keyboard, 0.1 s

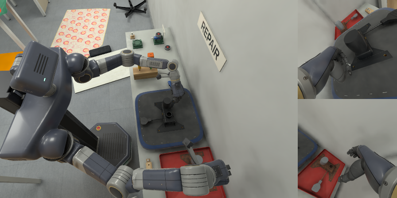R 215 678 62, 0 100 1, 97 0 24, 88, tips 15 -5 124, 20 98 126, 4 98 125, -13 99 122, -28 99 105. L 154 939 524, 1 100 -5, -31 5 95, 1, tips 17 -34 107, 18 -56 108, 6 -44 69, -10 -41 62, -21 -40 56. Base. Camera 1039, -2 87 49, 100 2 0

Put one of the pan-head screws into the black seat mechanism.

L> f4 x1
